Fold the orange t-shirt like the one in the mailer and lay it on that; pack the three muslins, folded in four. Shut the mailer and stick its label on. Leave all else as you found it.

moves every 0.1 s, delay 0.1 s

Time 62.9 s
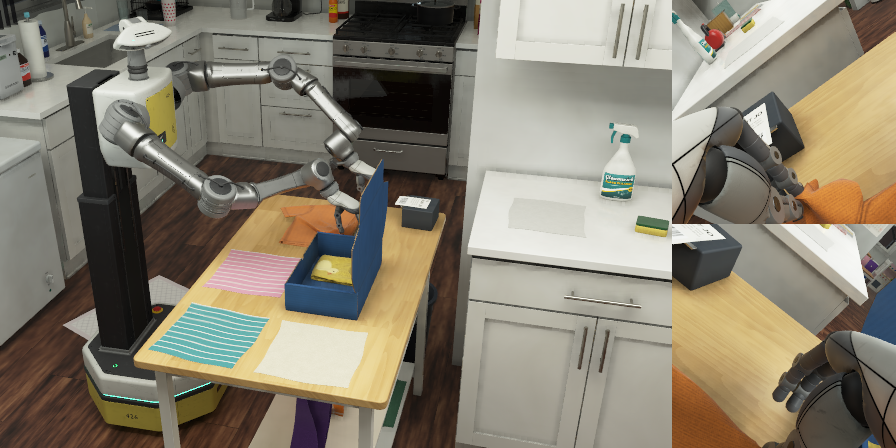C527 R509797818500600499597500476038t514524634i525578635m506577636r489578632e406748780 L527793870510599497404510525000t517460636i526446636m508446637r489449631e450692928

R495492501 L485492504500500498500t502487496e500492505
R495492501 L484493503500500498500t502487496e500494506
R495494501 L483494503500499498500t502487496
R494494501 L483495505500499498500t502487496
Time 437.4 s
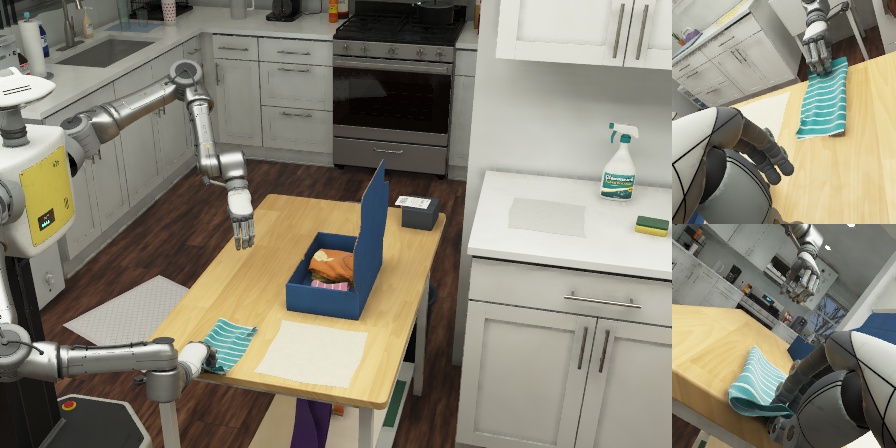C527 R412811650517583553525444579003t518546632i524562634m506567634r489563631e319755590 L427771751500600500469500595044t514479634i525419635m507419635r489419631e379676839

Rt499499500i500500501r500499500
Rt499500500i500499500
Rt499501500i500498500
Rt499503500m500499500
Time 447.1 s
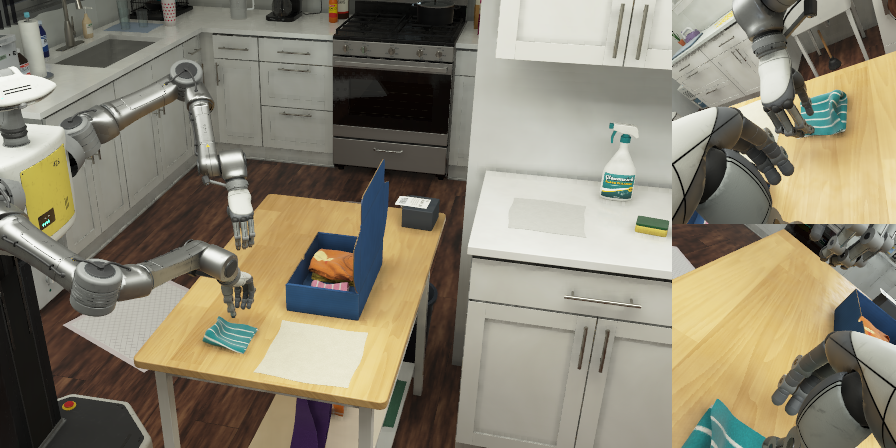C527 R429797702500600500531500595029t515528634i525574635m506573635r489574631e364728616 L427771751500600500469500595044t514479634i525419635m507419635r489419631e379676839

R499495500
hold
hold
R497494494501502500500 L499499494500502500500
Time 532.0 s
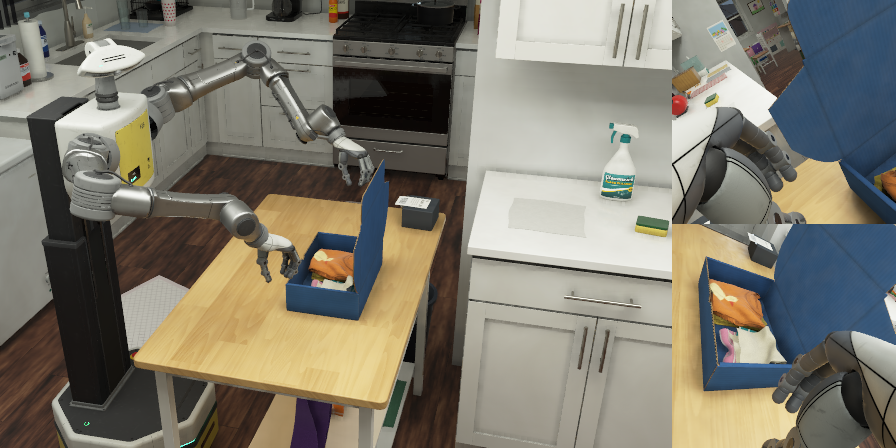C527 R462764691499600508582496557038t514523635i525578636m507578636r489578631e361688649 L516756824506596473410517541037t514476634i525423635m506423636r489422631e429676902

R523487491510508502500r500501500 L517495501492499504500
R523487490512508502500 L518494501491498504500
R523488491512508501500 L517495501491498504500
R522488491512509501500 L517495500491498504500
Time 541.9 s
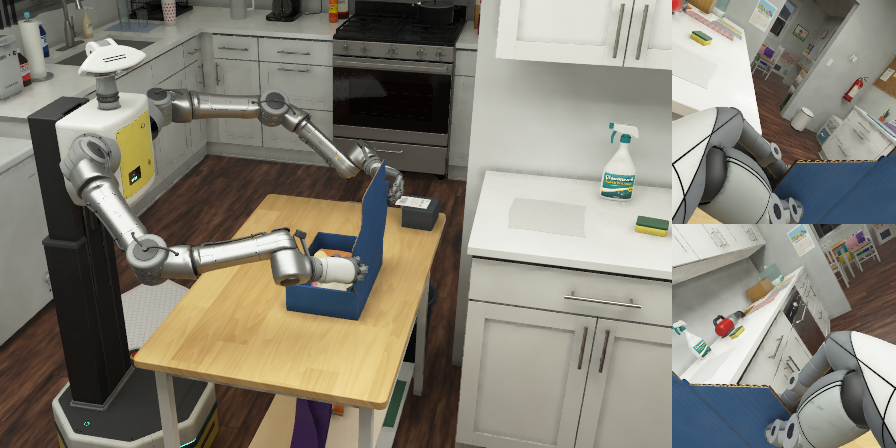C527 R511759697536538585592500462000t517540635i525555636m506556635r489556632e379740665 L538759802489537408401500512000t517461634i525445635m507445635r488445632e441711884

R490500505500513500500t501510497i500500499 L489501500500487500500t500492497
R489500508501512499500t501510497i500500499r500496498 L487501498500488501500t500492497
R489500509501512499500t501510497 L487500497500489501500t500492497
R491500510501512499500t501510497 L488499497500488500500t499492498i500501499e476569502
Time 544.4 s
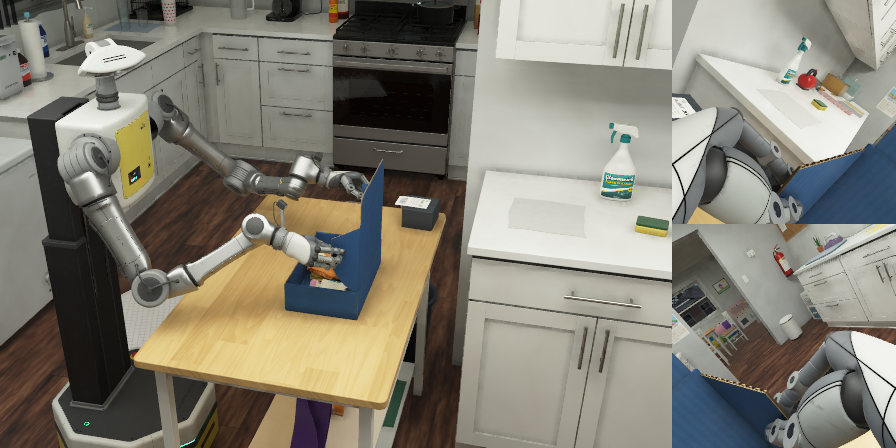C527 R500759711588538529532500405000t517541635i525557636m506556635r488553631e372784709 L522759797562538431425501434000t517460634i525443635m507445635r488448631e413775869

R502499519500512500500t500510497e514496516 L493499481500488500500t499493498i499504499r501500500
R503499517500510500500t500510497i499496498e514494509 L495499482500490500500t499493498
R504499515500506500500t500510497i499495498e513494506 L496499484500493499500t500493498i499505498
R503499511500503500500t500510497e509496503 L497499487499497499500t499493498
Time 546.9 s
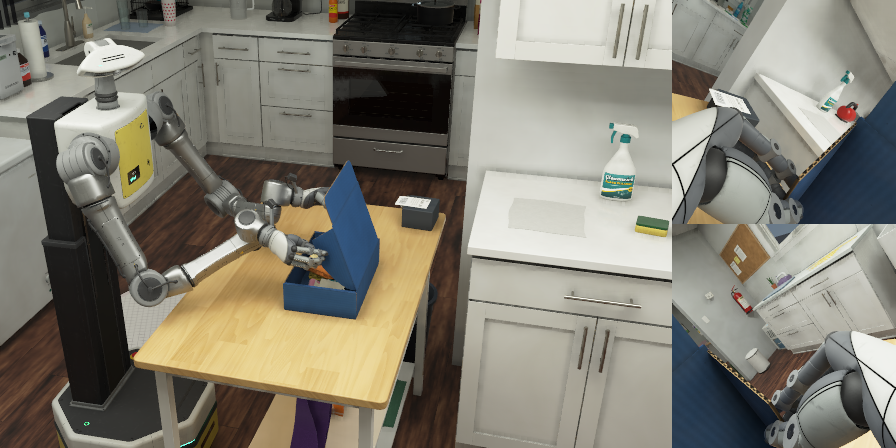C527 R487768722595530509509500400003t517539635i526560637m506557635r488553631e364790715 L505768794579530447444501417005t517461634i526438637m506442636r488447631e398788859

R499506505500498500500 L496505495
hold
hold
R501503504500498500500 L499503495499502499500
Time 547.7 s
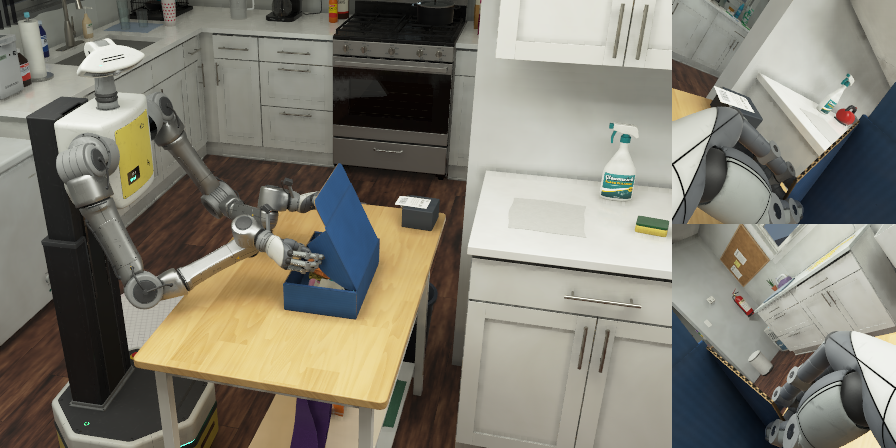C527 R485771723596526508509499400002t517542634i525562637m506559635r488553631e360792714 L503771795580526446444500417003t517461634i525440636m506443636r488448631e394790860

R496510505501499496500 L493510497498501497500
R495511505500499496500 L493511496497501497500
R495511505500499497500 L493511496497501497500
R497510505500499498500 L495509496498501498500
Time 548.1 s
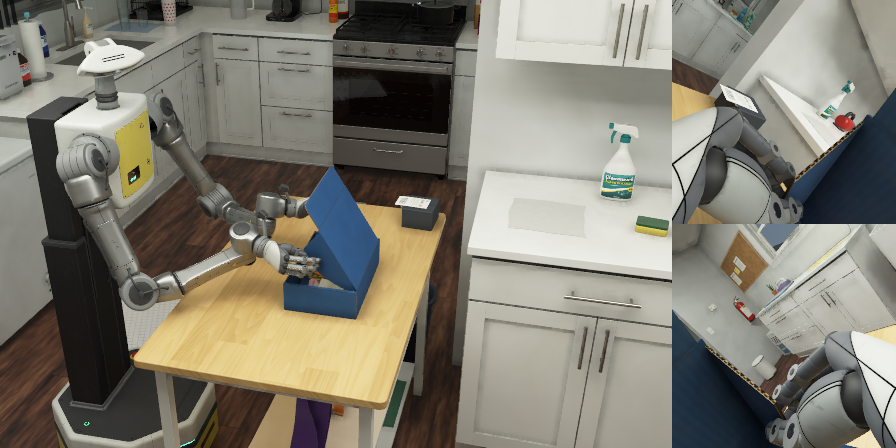C527 R483774724598520507507499400002t517542634i525562637m507559636r488553631e356793715 L501774796582521447446500416002t517460634i525441636m507443636r488449631e390792861

R498507504501499499500 L496507496499501498500t501490497r500501500
R499505504501499500500
hold
R501501503 L499501494
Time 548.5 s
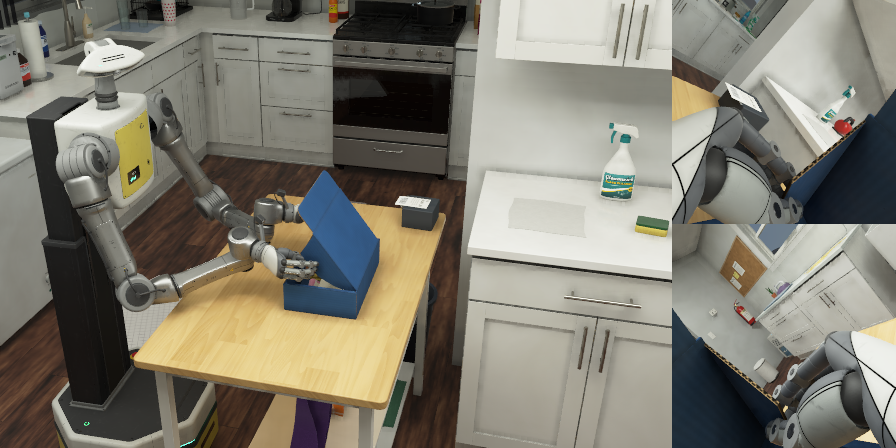C527 R482776724598518506506500400002t517542634i525561637m507559636r488553631e355794716 L500776796583518448447501415002t517460634i525441636m506443636r488450631e389792861

hold
R501501503t501510497i498487496m500493497
R500503503500498500500 L498503495
R499505503 L498505495e496503497
R499508503500498500500 L497508496499503500500e492505495
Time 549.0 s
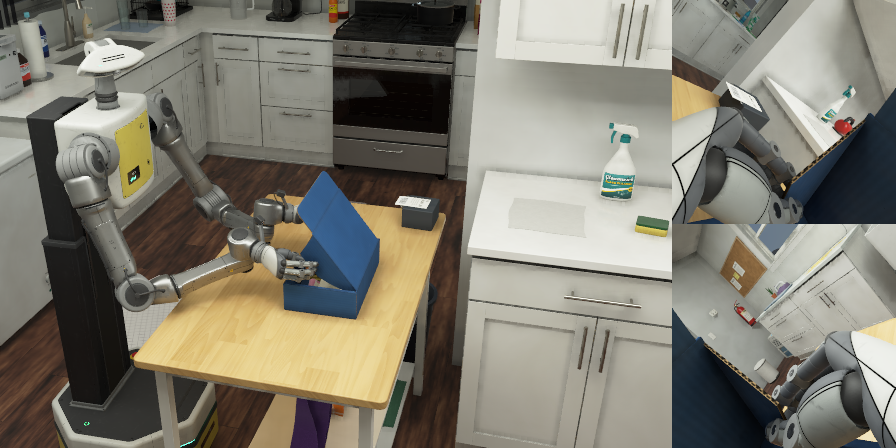C527 R481777724598517506507500400002t517542634i526561637m507558636r488553631e354794716 L500777796583518447446501416002t517460634i525441636m506443636r488450631e388793861

R498510504 L496510496499503499500e490505496
R498511504500497500500 L496510496
R498511504500497499500 L496510496
R498509503 L497509496499503500500
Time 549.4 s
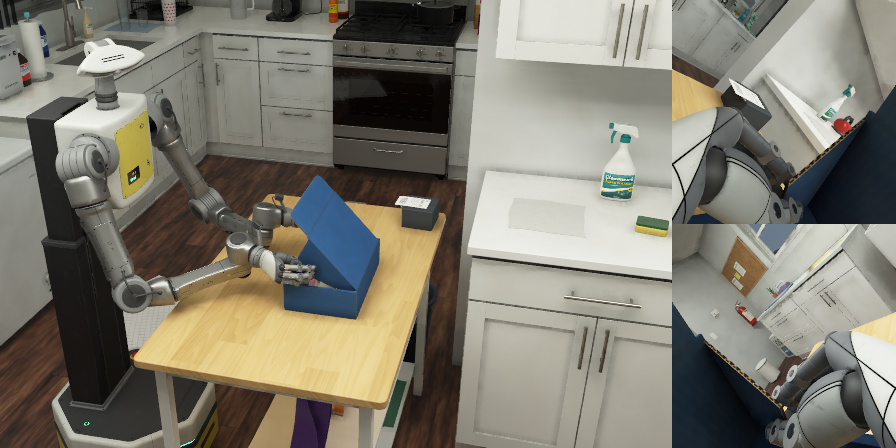C527 R480781724598516508508500400002t517541634i526561637m507558636r488553631e352795715 L498781797583517447446500416002t517460634i525441636m506444636r488450631e384795860

R499507503 L497507495
L498504495500502500500
L498502495500502500500
hold
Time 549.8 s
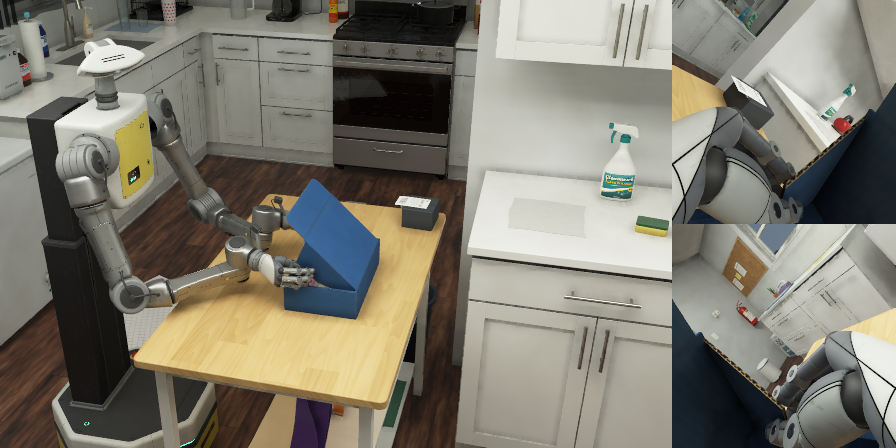C527 R479782724599515508508500400002t517541634i526561637m507558636r488553631e351795715 L498783797583516446445500416002t517460634i525442636m506444636r488450631e383795861

hold
R500501503t502508498i498490497m499495498 L499501496500504500500t501488496i497513494m500507496r500501499
R500501502t501503499i499497499m500498499 L500501498500506500500t501487496i497514494
R500500500t500499500i499500500m500501500 L501500500500508500500t501486496m499508496
R500500499i500501500r500501500e498501501 L501500501500510500500t501486496e499499512
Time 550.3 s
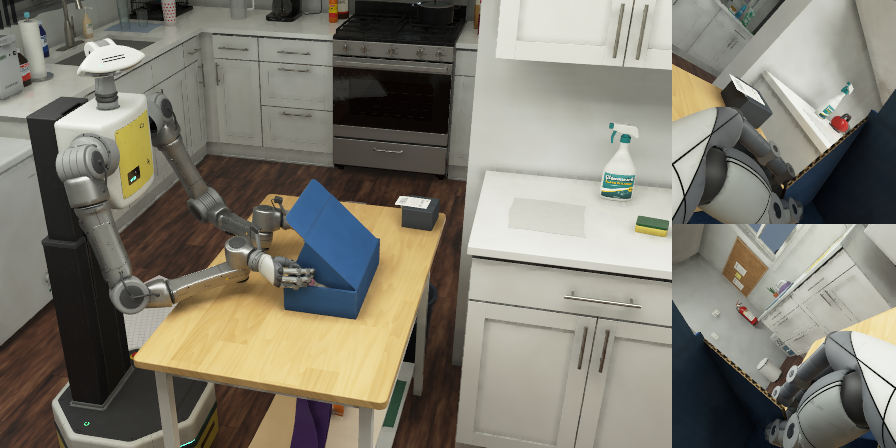C527 R479783724598515508508500400003t517541634i526561637m507558636r488553631e351796715 L498783798581516443442500418001t517461634i524443635m507443635r488451630e383795864

R500500498t500499500m500501500r500502500e497502505 L501500501500511500500t501486496
R499500497i500501500m500501500e497502506 L501500501500511501500t501486496e498499511
Rt500497500i499503499m500504500r500504500e498501504 L501500501500509501500t501485495
R499500499t499494500i500508499m500509500r500509500 L500501500500507500500t501484495i499511495e497500505
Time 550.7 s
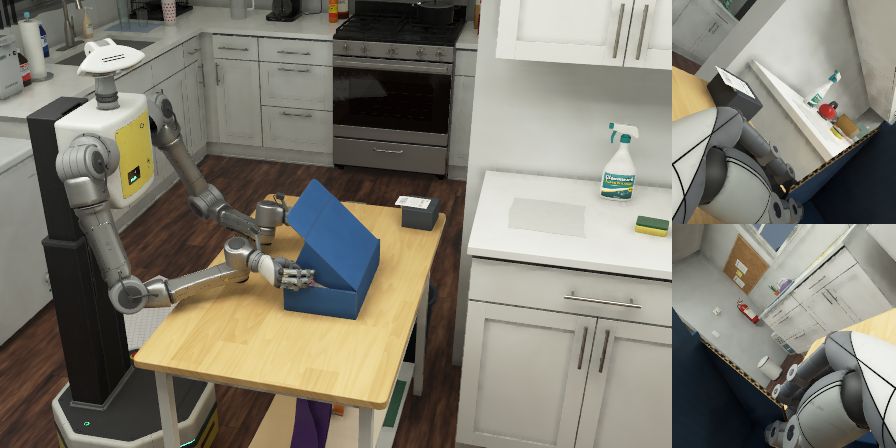C527 R479783723598516509509500400006t517539634i526563637m507560636r488555630e349796717 L499783800573516434433501426002t517462634i524443635m506443635r488451630e382795869

R499499499t499491499i500511497m500512499r500512500 L499501499499505500500t501484495
Rt499491500i499509498m499512499 Lt501484495
Rt499495500i499503500m499506500r500511501 Lt501485495i497512495
Ri499499501m500500501r500506501 Lt501485495
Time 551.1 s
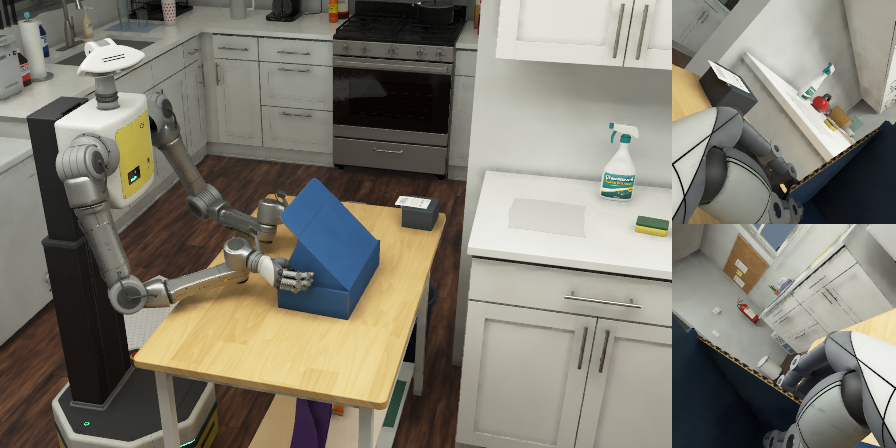C527 R479783722598516509509500400029t515529634i525574635m506575635r488569631e349796717 L499783800571516431430500428001t517461634i525444635m506444635r488451630e381795869

Rm500497500 L499500498500502500500t501485495
Rt500501500 Lt501485495
Ri500499500 Lt501485495
Lt501485495
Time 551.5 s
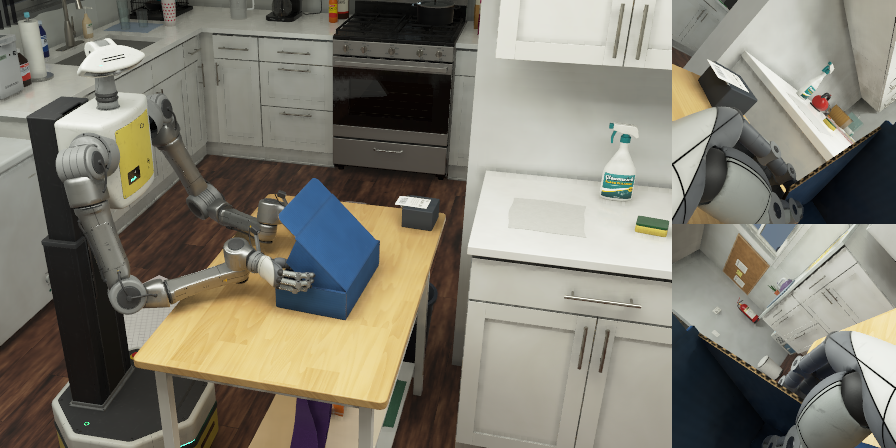C527 R479783722598516509509500400026t515530634i525572636m506572635r488572631e349796717 L499783800571516431430500429001t517461634i525444635m506444635r488451630e381795869

R500499500 Lt501485496
R500499499 Lt501485496
Lt501485495
Lt501485495
R500500500 Lt501485495
Lt501485496
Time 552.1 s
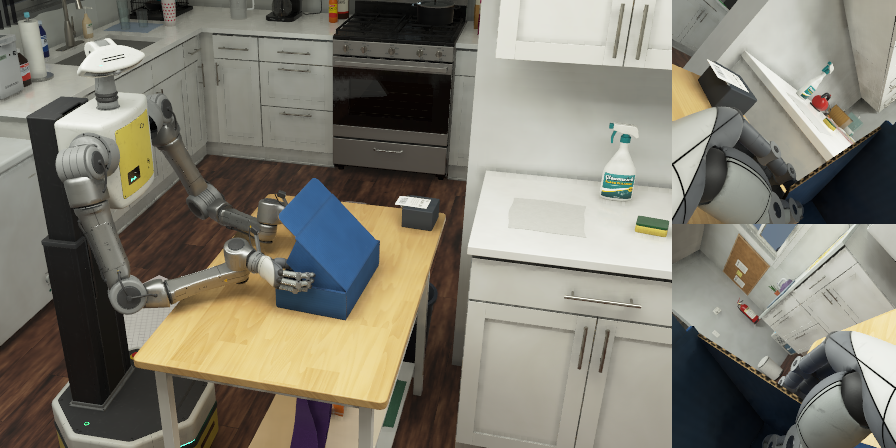C527 R479783722598516509509500400026t515530634i525572636m506572635r488572631e349796717 L499783800571516431430500429001t517461634i525444635m506444635r488451630e381795869

Lt501485496
R497499500 Lt501485495i498511495
R494498499 Lt501485495
R490497499 Lt501485495
R485495499 Lt501485495
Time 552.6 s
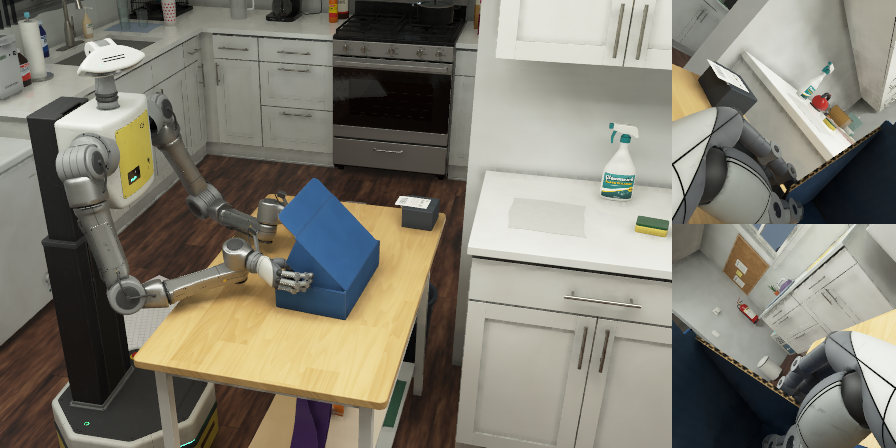C527 R477783722598516509509500400026t515530634i525572636m506572635r488572631e347797716 L499783800571516431430500429001t517461634i525444635m506444635r488451630e381795869

R483495499 Lt501485495
R482496498 Lt501485496
R484496499 Lt501485496
R487497499 Lt501485496
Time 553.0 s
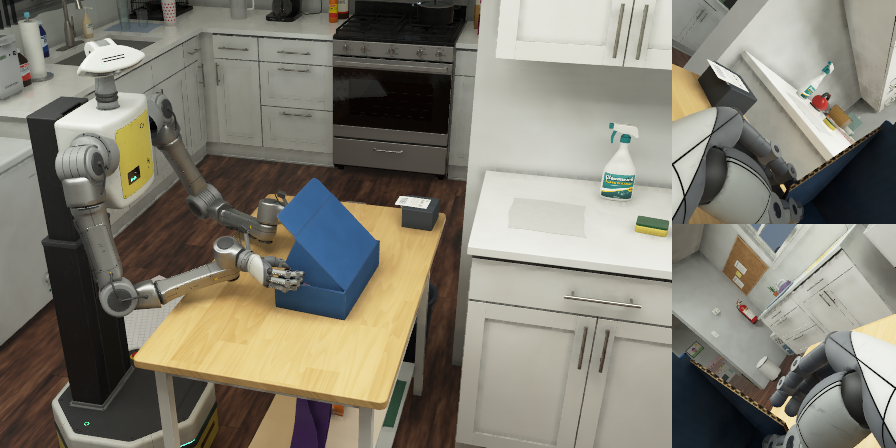C527 R470781721598516509509500400026t515530634i525572636m506572635r488572631e341798716 L499783800571516431430500429001t517461635i525444635m506444635r488451630e381795869

R492497499 Lt501485495
Lt501485495
Lt501485495m500508496
Lt501485495
Lt501485495
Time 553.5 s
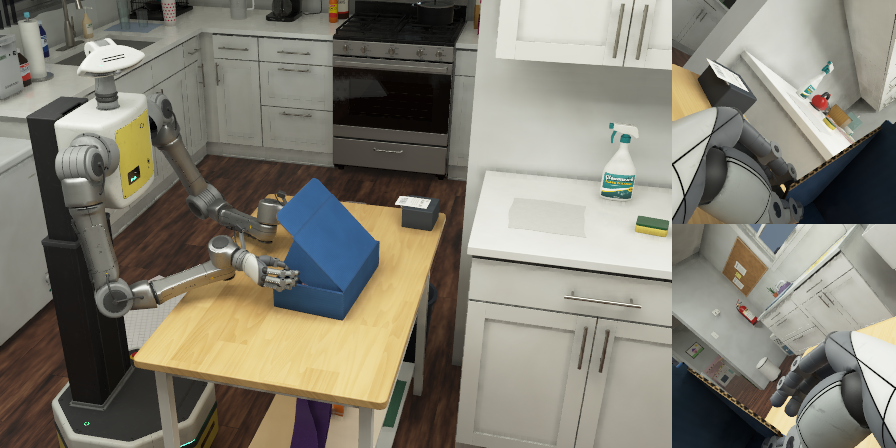C527 R468780721598516509509500400027t515528634i525572636m506572635r488572631e339798716 L499783800570516431430500429001t517461634i525444635m507444635r488451630e381795869

R499499501t500498500i500504500m500504501r500504500 Lt501485495
R500499503t499494500i500507500m500507501r500507500e503499497 Lt501485495
R501499504t499491499i500509500m500509500r500509500e504499498 Lt501485495
R501500504t499494500 Lt501485495
R500500503 Lt501485496
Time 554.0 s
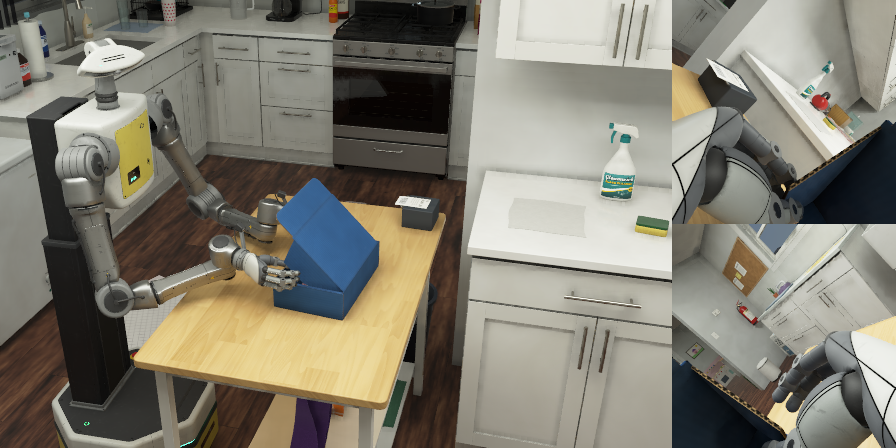C527 R469780722598516509509500400043t514521634i525580636m506580636r488581631e340798716 L499783800570516431430500429001t517461634i525444635m507444635r488451630e381795869

Lt501485496
R499499501 Lt501485495
Lt502484495i497510496
Lt502485495
Lt502485495
Lt502485495
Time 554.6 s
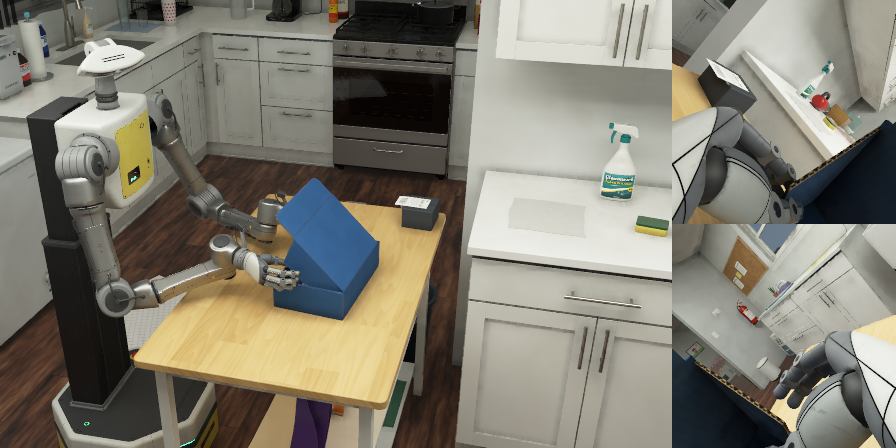C527 R469780723598516509509500400046t513520634i525581636m506582635r488582631e340798716 L499783800570516431430500429001t517461634i524444635m507444635r488451630e381795869

R496499502t500498500i500502500m500502500r500502500 Lt502485495
R490499505t499495500i500506500m500506500r500506500 Lt502485495
R483498508t499492500i500509500m500509500r500509500 Lt502485495
R478495510t499493500 Lt501485495
R476494509 Lt501485495
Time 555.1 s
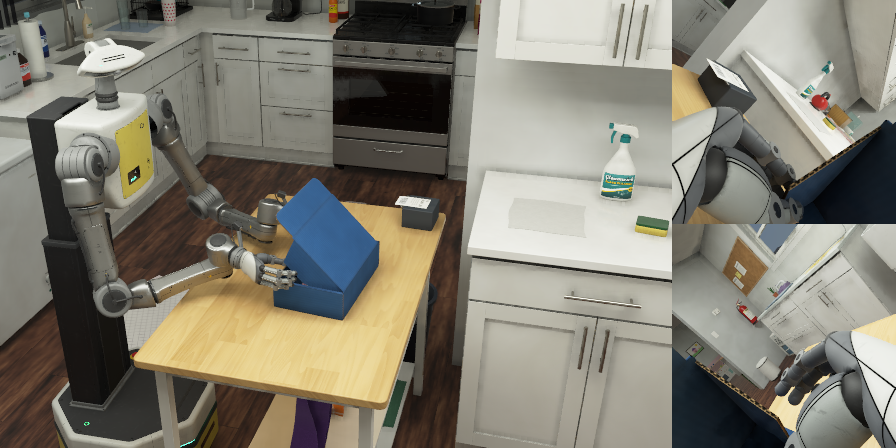C527 R464780725598516509509500400059t512514634i525589636m506589635r488590631e335800718 L499783800570516431430500429001t517461634i524444635m507444635r488451630e381795869

R477493507499499500500e484502497 Lt501485495m499509495
R478491500497497502500 Lt501485495
R478488489494495504500 Lt501485495
R479486479493494506500 Lt501485495
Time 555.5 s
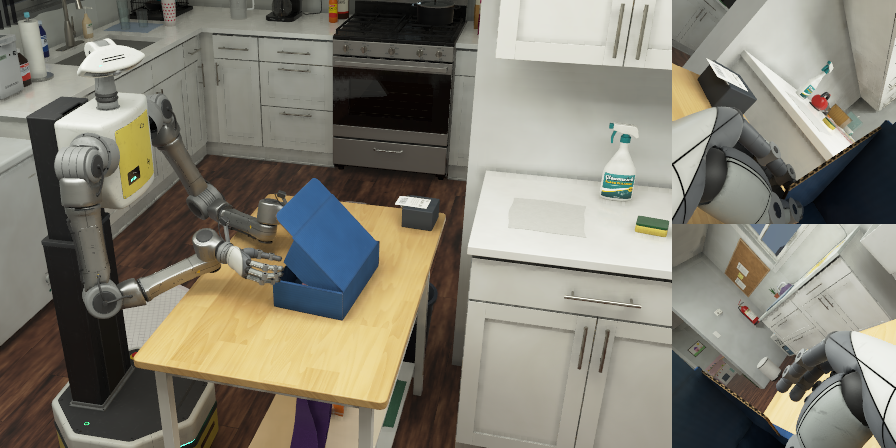C527 R454777727598519511512497401064t512511634i525591636m506591635r488591631e327800714 L499783800570516431430500429001t517461634i524444635m506444635r488451630e381795869

R480484473492494506500e484489463 Lt501485495
R484482473492494506500e489486460 Lt501485495
R489480478491494507500e496484462 Lt501485495
R494479484491494507500e503483464 Lt501485495
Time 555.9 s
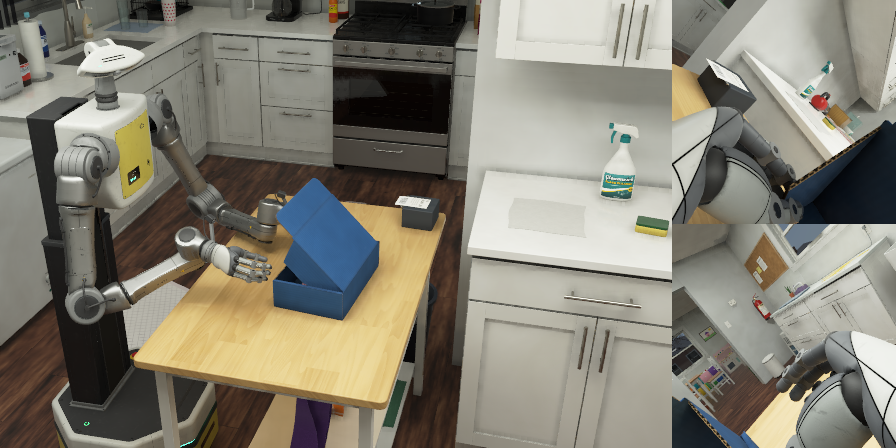C527 R447771716594530517522487403064t512511634i525591636m506591635r488592631e322794698 L499783800570516431430500429001t517461634i524444635m506444635r488451630e381795869

R498477488491493507500 Lt501485495
R500475490490493508500 Lt501485495
R500474491490493508500 Lt501485495
R501473492490493508500e518475465 Lt501485495
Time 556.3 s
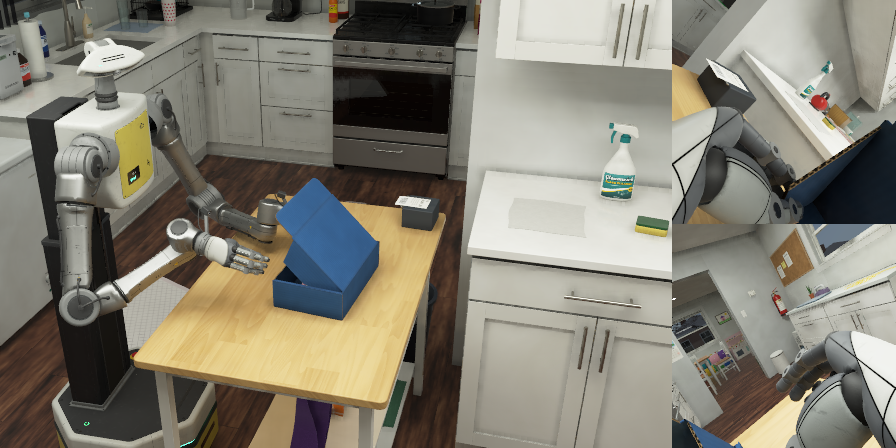C527 R446760711587544522535476410064t512511634i525591636m506591635r488592631e327786684 L499783799570516431430500429000t517461634i524444635m506444635r488451630e381795869

R501472492490493508500e520471464 Lt501485495
R502472493490493508500e521469465 Lt501485495
R503473494491493508500e521468468 Lt501485495
R503473496490493508500e521467471 Lt501485495
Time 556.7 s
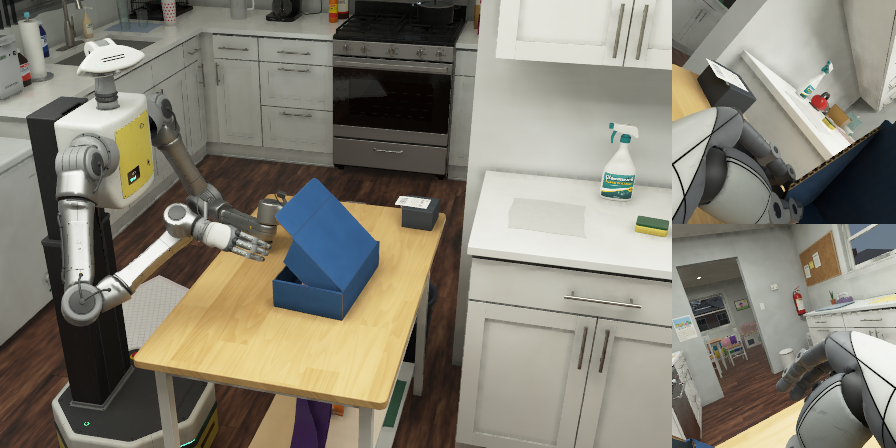C527 R447751708580555524546469417064t512511634i525591636m506591635r488592631e335773669 L499783799570516431430500429000t517461634i524444635m506444635r488451630e381795869

R503474497490492508500e520465473 Lt501485495
R504476499490492507500e520465477 Lt501485495
R506478501491493507500e521467480 Lt501485495
R507479506491493508500 Lt501485495i499509496
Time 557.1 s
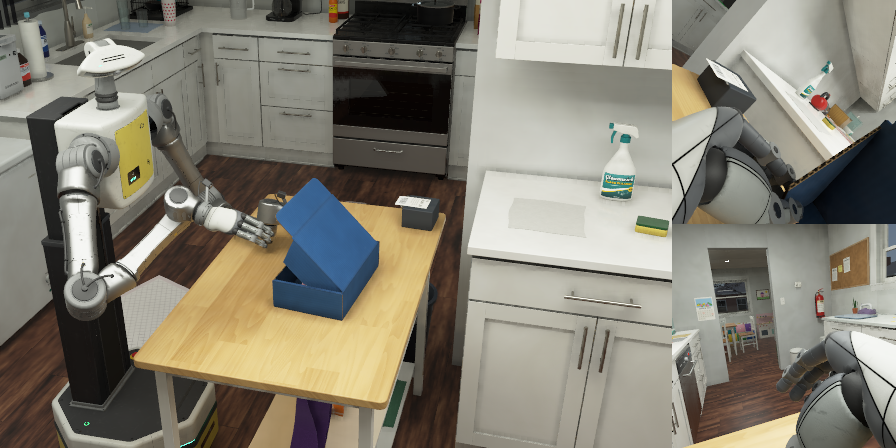C527 R449740707569568523560463429064t512511634i525591636m506591635r488592631e343759659 L499783799570516431430500429000t517461634i524444635m506444635r488451630e381795869

R509479512491493508500 Lt501485495
R512479518490493507500 Lt501485495
R514479523490493507500 Lt501485495
R515480527491493508500 Lt501485495
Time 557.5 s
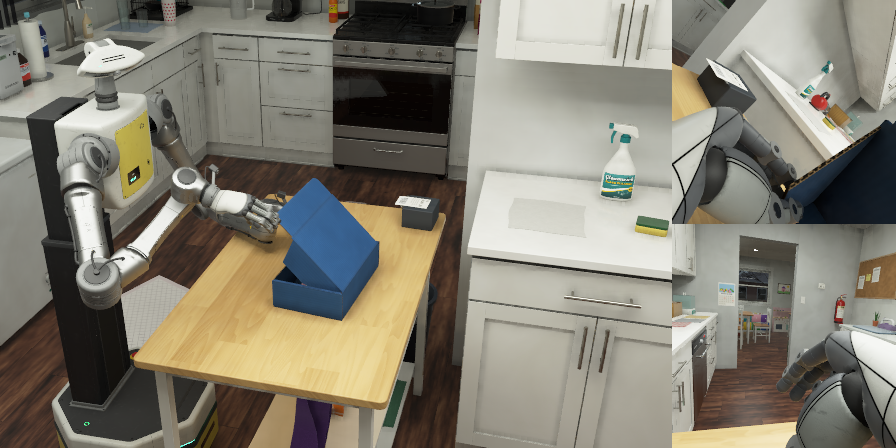C527 R453734712560577520569461439064t512511634i525591636m506591635r488592631e359747657 L499783799570516431430500429000t517461634i525444635m506444635r488451630e381795869

R516480530491493508500e547472509 Lt501485495
R516482532491493507500 Lt501485495
R517485532491493507500 Lt501485495
R517487532491492507500 Lt501485495
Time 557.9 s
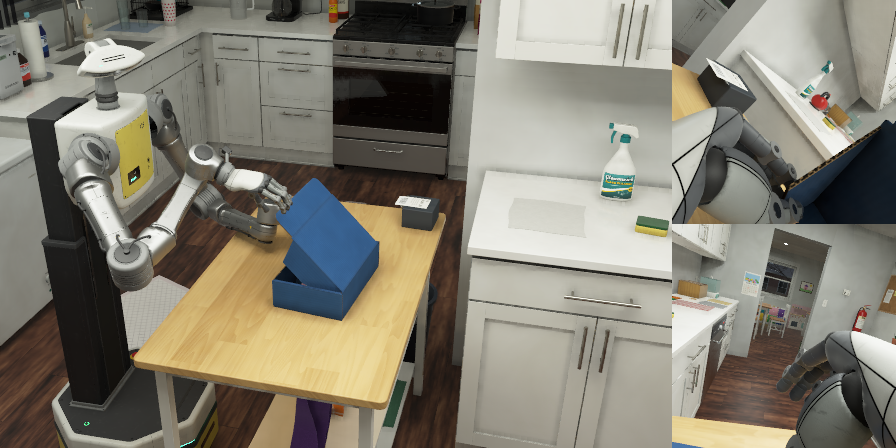C527 R459727724549586514579462452064t512511634i525591636m506591635r488592631e378736663 L499783799570516431430500429000t517461634i525444635m506444635r488451630e381795869

R517490531491492508500 Lt501485495
R517493530492494507500 Lt501485495
R517496528494495504500 Lt501485495
R517499528496496503500e524489521 Lt501485495
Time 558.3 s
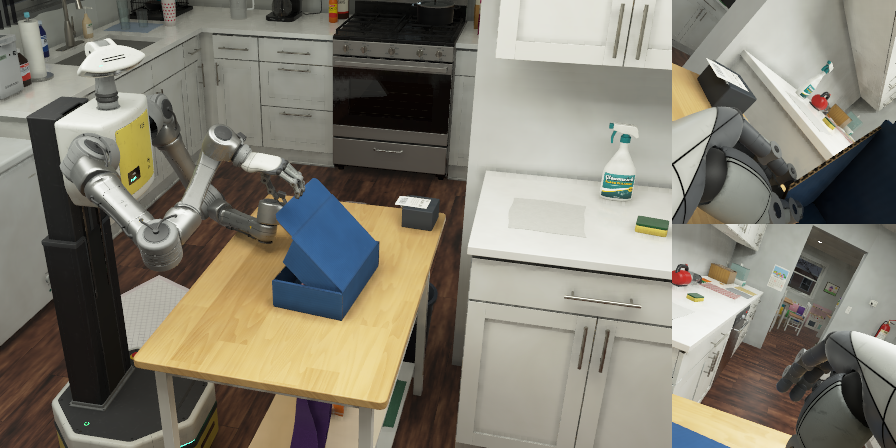C527 R467724737539592507587466464064t512511634i525591636m506591635r488592631e393729673 L499783799570516431430500429000t517461634i525444635m506444635r488451630e381795869

R518501529496497503500 Lt501485495i497509496
R520501530497498502500 Lt501485495
R521502532497498502500 Lt501485495
R521503532497497502500 Lt501485495
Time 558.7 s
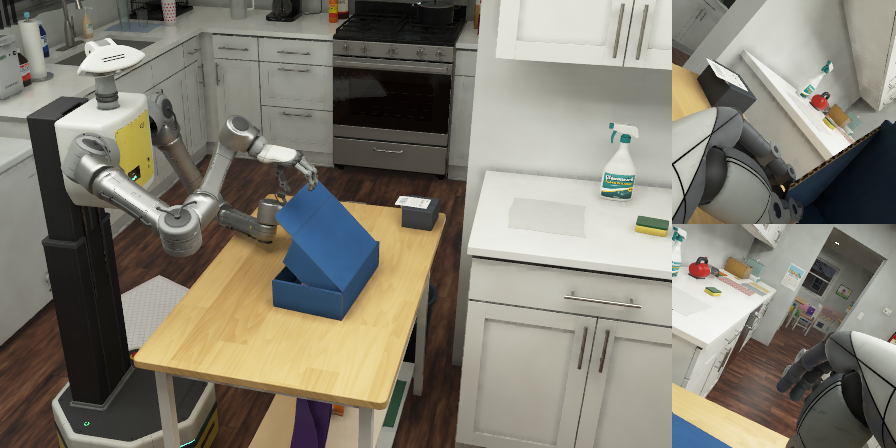C527 R476725751534594503590469470064t512511634i525591636m506591635r488592631e403725684 L499783799570516431430500429000t517461634i524444635m506444635r488451630e381795869

R521503532497497502500 Lt501485495
R521504530497497502500e518492527 Lt501485495
R520506529497498502500e516492526 Lt501485496
R518506526497498501500 Lt501485496
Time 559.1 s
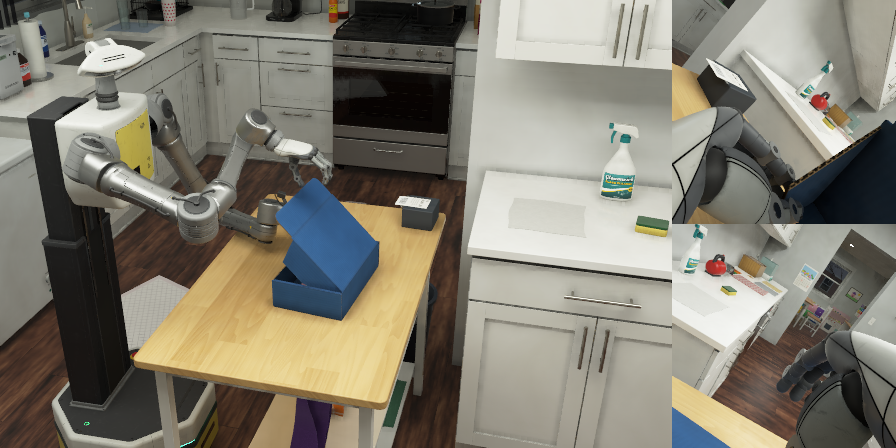C527 R485727762530595500592471475064t512511634i525591636m506591635r488592631e411722696 L499783799570516431430500429000t517461634i524444635m506444635r488451630e381795869

R516506524498497501500 Lt501485495i499509497
R513507520498497502500 Lt501485495
R510508516497498502500 L499499500t501485495
R505509512497498501500 Lt501485495i498509496
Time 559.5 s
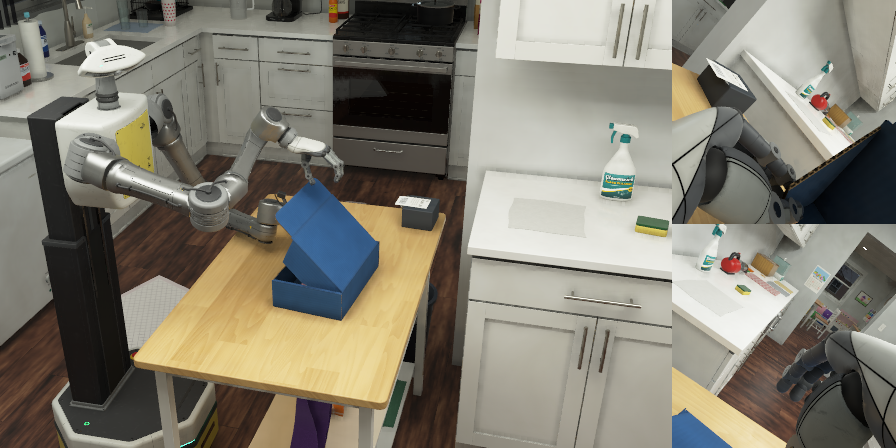C527 R491730772527596497594473480064t512511634i525591636m506591635r488592631e416720705 L499783799570516431430500429000t517461634i525444635m506444635r488451630e381795869

R499510509 Lt500488496i498507496
R493511506500499500500 Lt501489497i499506497m500507496
R489511504 Lt501487496i499507497m500508496
R490508502 Lt501489497i499506498m499507496r500499501
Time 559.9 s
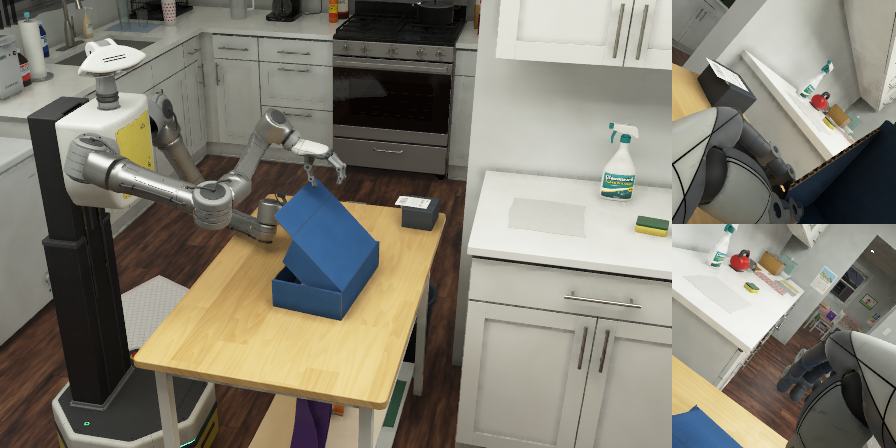C527 R491735775526596495595474482064t512511634i525591636m506591635r488592631e416723707 L499783800570516431430500429001t517461634i524444635m507444635r488451630e381795869

R494504500 Lt501489497
Lt501489497
Lt501489497
R499499500 Lt501489497
R498499500 Lt500489497
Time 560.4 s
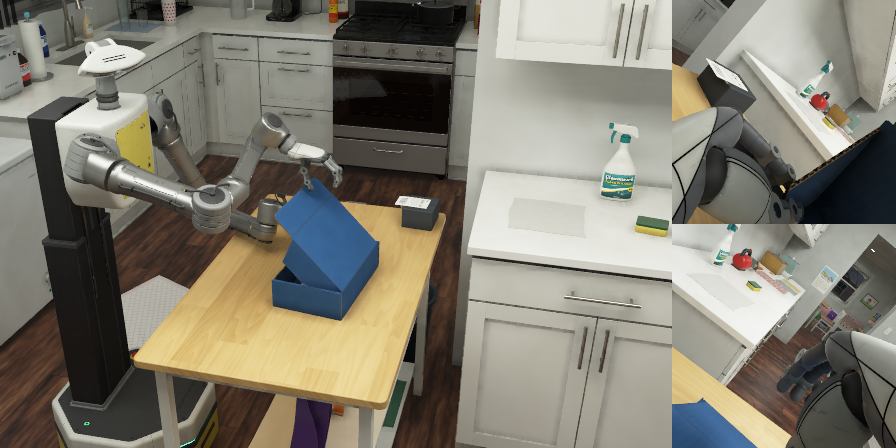C527 R489737776526596495595474482064t512511634i525591636m506591635r488592631e415724707 L499783800570516430430500429001t517462634i524444635m506445635r488450631e381795870

R496501501 Lt500489497
R495502502 Lt500489497
R493504503 Lt500489497m500506497
R492505503e499501498 Lt500489497
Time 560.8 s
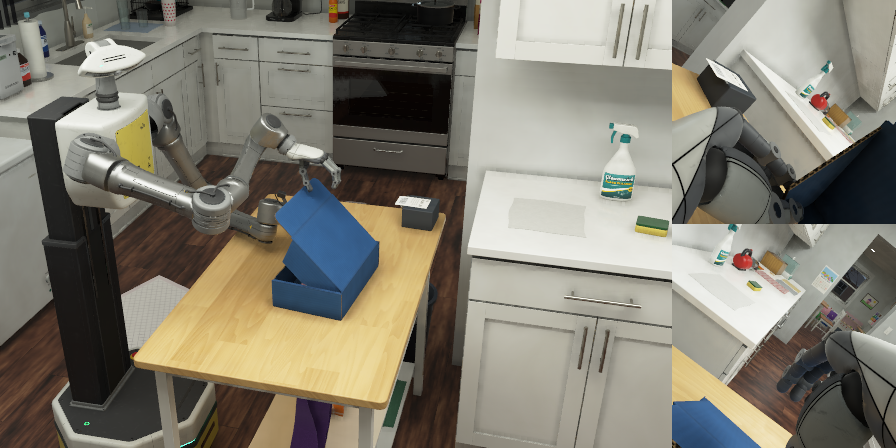C527 R487738777526596495595474482064t512511634i525591636m506591635r488592631e415725707 L499783800570516430430500429001t517462634i524444635m506445635r488450631e381795870

R492506502e499502499 Lt500489497
R492507502499500499500 Lt500489497
R492509502 Lt500489497
R492510502500500499500t500498499 Lt500489497
